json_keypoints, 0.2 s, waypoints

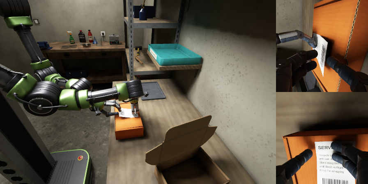R 656 -10 94, 6 20 -98, 5 -98 -19, 34, tips 0 -26 145, 12 25 147, -12 25 146. L 556 -39 106, 87 4 -50, -50 -3 -87, 17, tips 0 17 146, 12 -16 147, -12 -16 146. Base. Camera 594 -601 599, 12 83 -55, 99 -13 1
{"right": {"points": [649.1, -33.9, 211.8, 654.6, 16.3, 99.6, 657.4, -36.7, 89.1], "thumb": [0.0, -26.2, 145.1], "index": [11.5, 24.7, 146.6], "middle": [-11.5, 25.2, 145.9]}, "left": {"points": [452.2, -43.8, 166.0, 547.0, -39.2, 90.3, 565.2, -38.2, 122.0], "thumb": [0.0, 17.3, 145.9], "index": [11.5, -16.3, 146.7], "middle": [-11.5, -16.5, 146.3]}, "base": [0.0, 0.0, 0.000]}

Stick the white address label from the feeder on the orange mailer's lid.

{"right": {"points": [648.7, -37.3, 197.9, 653.7, 20.9, 87.8, 657.6, -44.5, 73.8], "thumb": [0.0, -26.0, 145.7], "index": [11.5, 31.8, 149.0], "middle": [-11.5, 44.3, 149.4]}, "left": {"points": [415.5, -45.8, 162.8, 510.4, -41.3, 87.3, 528.1, -40.4, 118.0], "thumb": [0.0, 16.3, 144.9], "index": [11.5, -16.0, 146.8], "middle": [-11.5, -16.6, 146.3]}, "base": [0.1, 0.1, 0.000]}
